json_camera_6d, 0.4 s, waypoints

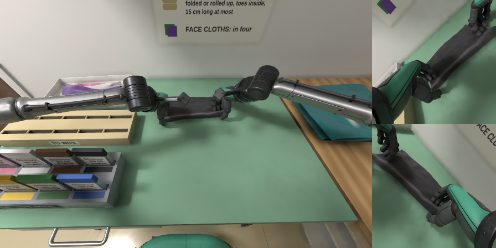R 126 -44 560, -4 64 77, -33 -73 60, 35, tips 15 22 124, 21 72 125, 4 72 125, -12 72 122, -27 74 110. L -78 -23 543, 3 63 78, -8 78 -62, 36, tips 15 -22 124, 21 -72 125, 4 -73 125, -12 -72 121, -27 -74 109. Base. Head 0 38. Camera 1217, 0 -64 -77
{"right": {"position": [0.126, -0.044, 0.560], "rotation": [-0.943, 0.231, -0.242, -0.332, -0.731, 0.597], "gripper": 0.035, "thumb": [0.015, 0.022, 0.124], "index": [0.021, 0.072, 0.125], "middle": [0.004, 0.072, 0.125], "ring": [-0.012, 0.072, 0.122], "little": [-0.027, 0.074, 0.110]}, "left": {"position": [-0.078, -0.023, 0.543], "rotation": [0.997, 0.041, -0.070, -0.076, 0.777, -0.625], "gripper": 0.036, "thumb": [0.015, -0.022, 0.124], "index": [0.021, -0.072, 0.125], "middle": [0.004, -0.073, 0.125], "ring": [-0.012, -0.072, 0.121], "little": [-0.027, -0.074, 0.109]}, "base": [0.000, 0.000, 0.000], "head": [0.000, 0.665]}

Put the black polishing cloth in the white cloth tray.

{"right": {"position": [0.124, -0.047, 0.563], "rotation": [-0.942, 0.227, -0.245, -0.332, -0.731, 0.597], "gripper": 0.024, "thumb": [0.015, 0.026, 0.124], "index": [0.021, 0.066, 0.125], "middle": [0.004, 0.069, 0.125], "ring": [-0.012, 0.065, 0.122], "little": [-0.027, 0.069, 0.109]}, "left": {"position": [-0.078, -0.026, 0.546], "rotation": [0.997, 0.041, -0.070, -0.076, 0.777, -0.625], "gripper": 0.026, "thumb": [0.015, -0.026, 0.124], "index": [0.021, -0.066, 0.125], "middle": [0.004, -0.067, 0.126], "ring": [-0.012, -0.066, 0.121], "little": [-0.027, -0.068, 0.109]}, "base": [0.000, 0.000, 0.000], "head": [0.000, 0.665]}
